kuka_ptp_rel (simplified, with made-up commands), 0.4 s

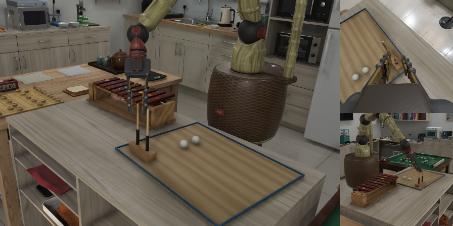R joints 6 20 41 74 49 38 -98, 730 61 176, 31 43 -85, 81 -58 0, 32. Torso joints 266. Base. Camera 1350 944 607, -61 -70 -38, -76 64 5

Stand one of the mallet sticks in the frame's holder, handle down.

PTP_REL {A1 -0.05, A2 0.08, A3 -0.10, A4 -0.05, A5 -0.16, A6 0.06, A7 0.18}
GRIP(0.1)
